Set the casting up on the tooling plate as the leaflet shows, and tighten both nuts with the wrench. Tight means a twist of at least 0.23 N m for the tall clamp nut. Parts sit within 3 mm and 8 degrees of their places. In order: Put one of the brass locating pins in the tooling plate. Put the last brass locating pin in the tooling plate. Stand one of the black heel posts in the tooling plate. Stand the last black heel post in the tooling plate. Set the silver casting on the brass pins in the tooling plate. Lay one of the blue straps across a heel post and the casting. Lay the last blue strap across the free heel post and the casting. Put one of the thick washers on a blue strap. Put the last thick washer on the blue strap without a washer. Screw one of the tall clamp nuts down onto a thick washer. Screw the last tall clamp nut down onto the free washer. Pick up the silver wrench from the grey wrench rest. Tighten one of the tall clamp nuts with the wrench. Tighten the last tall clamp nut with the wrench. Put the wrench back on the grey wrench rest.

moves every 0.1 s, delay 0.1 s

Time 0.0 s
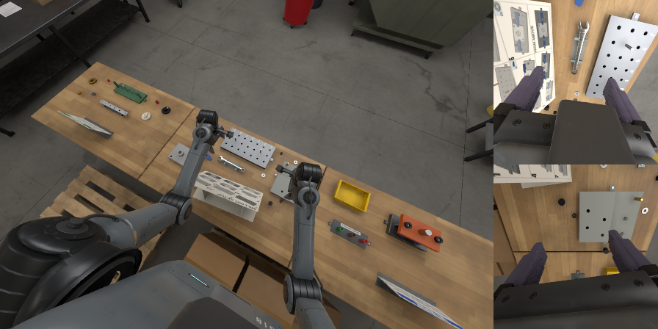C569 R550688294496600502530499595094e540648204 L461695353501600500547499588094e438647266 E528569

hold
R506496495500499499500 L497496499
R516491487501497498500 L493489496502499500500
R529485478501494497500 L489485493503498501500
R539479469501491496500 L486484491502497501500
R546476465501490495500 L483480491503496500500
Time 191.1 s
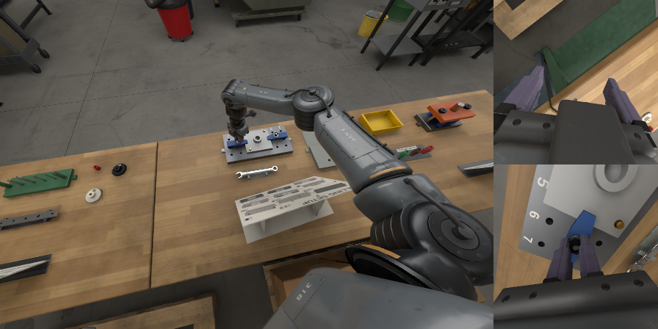C563 R490678374501600501558500418017e544583333 L384668185466594506419468550094e483652160 E459563

R500500499500557501500
R500500499500557501500
R500500499500557501500
R500500499500556501500
R500500499500553501500
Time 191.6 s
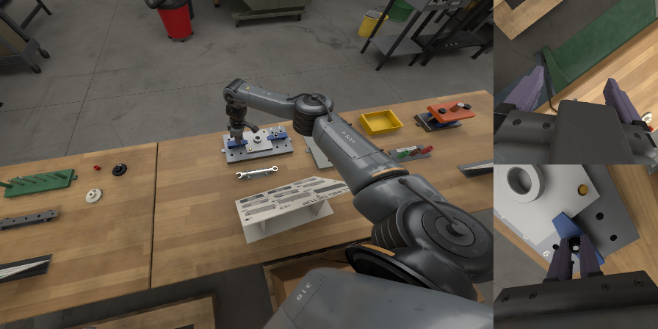C563 R490678374500600501464501407017e545587332 L384668185466594506419468550094e483652160 E459563

R500500499499546501500
R500500499499534501500
R500500499500517500500
hold
hold
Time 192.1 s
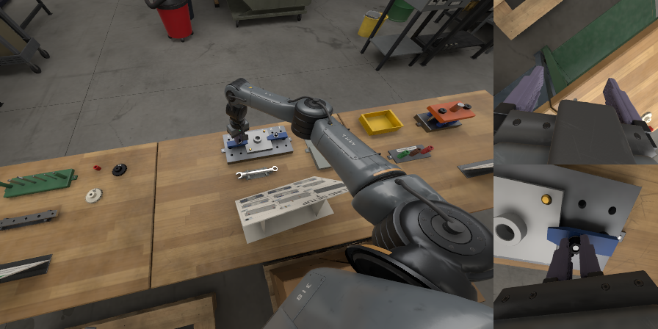C563 R490678374500600501416501445017e545590332 L384668185466594506419468550094e483652160 E459563

R500500499500500500516
hold
hold
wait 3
R500499501
R500489500500498500500e503490504
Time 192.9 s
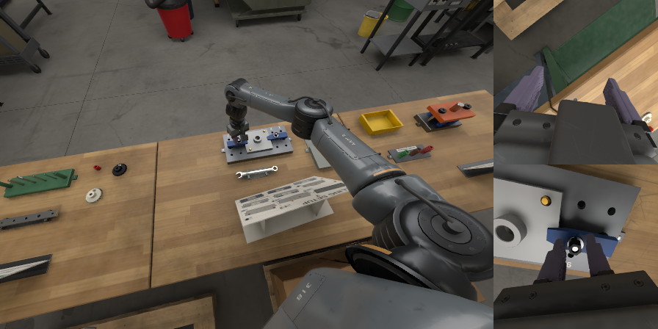C563 R490678374500600501416501445033e545590332 L384668185466594506419468550094e483652160 E459563

R500475499500495501508e509479508
R502470497500485501500e515475508
R504475492499473502500e518473508
R505486489499467502500e518473506
R505495489500466503500e516475505
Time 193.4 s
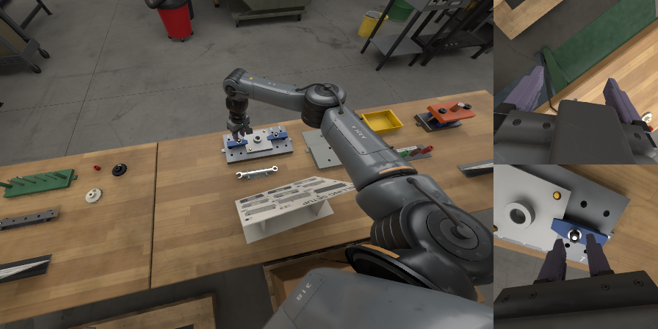C563 R491666372498600500437499423039e553576336 L384668185466594506419468550094e483652160 E459563

R505499489501466503500e517484503
R505499489501466503500e516490502
R505500489501466503500
R505500490502465503500
R505500490502466503500
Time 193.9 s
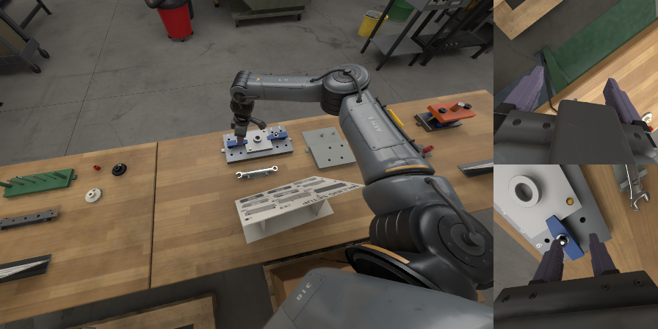C563 R494665366492600499498499400041e562570337 L384668185466594506419468550094e483652160 E459563

R504500489502466503500
R505500489503466503500
R504500490503466504500
R505500490504466504500
R505500490504466504500
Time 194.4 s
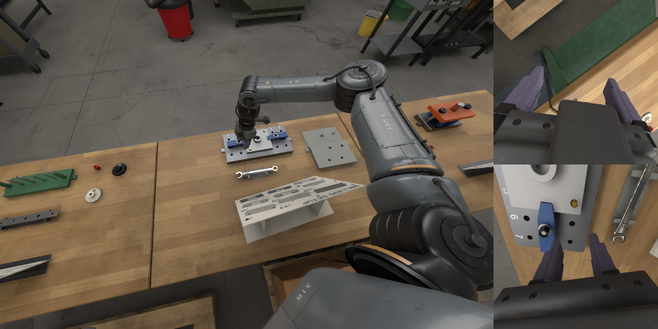C563 R496665360487599497560506420041e570568337 L384668185466594506419468550094e483652160 E459563

R505500489504466503500
R505499490505466503500
R504499490505466504500
R505500489505466504500e513495499
R505500489506466504500e510493498
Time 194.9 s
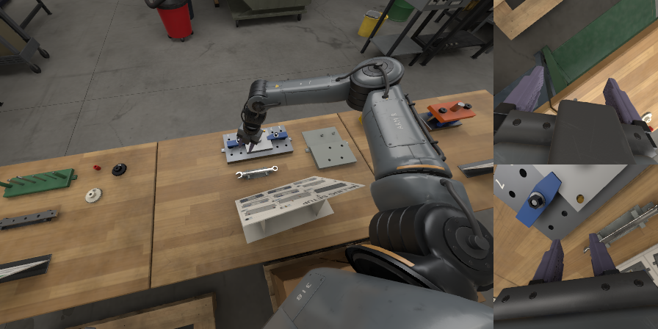C563 R499665355483598497593515468041e575567337 L384668185466594506419468550094e483652160 E459563

R505500490506466504500
R505500490506466504500
R505500489507466504500
R504500489507467505500
R505501490507467505500
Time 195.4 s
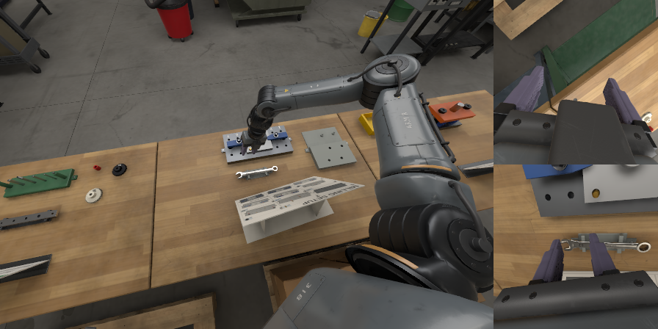C563 R502665348477597496589523540041e583565335 L384668185466594506419468550094e483652160 E459563

R505502490508466504500e510496498
R505503489509466504500e510495498
R504503489509467505500e511502497
R505504490509467505500e515506497
R506505490509467505500e512507496
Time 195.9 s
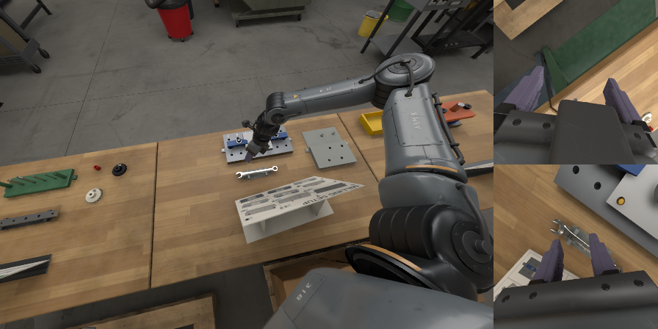C563 R504666343472596495550519584041e588564334 L384668185466594506419468550094e483652160 E459563

R504504490509467505500
R504504490509470504500
R504503491508474504500e511507497
R504503493507480503500
R503502495505486502500
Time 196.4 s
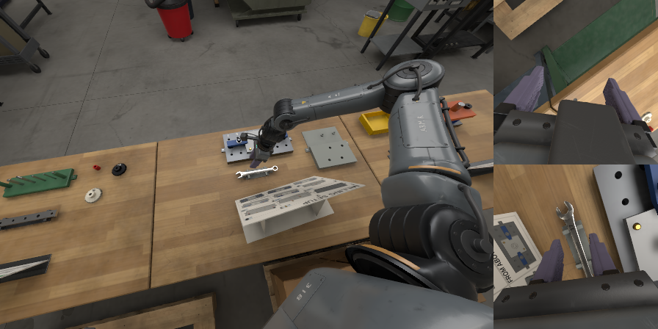C563 R507668337467594493490503599041e595568332 L384668185466594506419468550094e483652160 E459563

R501501498502492501500
hold
hold
hold
R504513500
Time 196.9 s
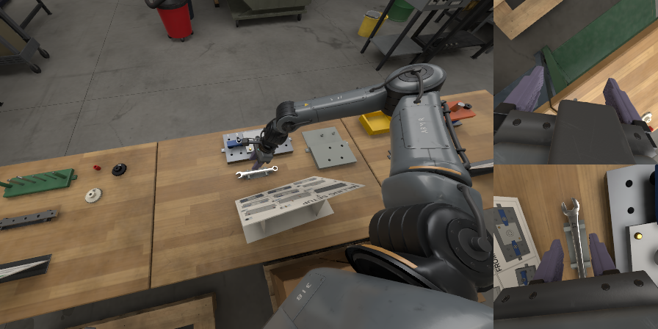C563 R507669336467594493480500598041e595568332 L384668185466594506419468550094e483652160 E459563

R508527500500501500500
R510535499500502500500
R509536499e500519499
R506531500
R502524500
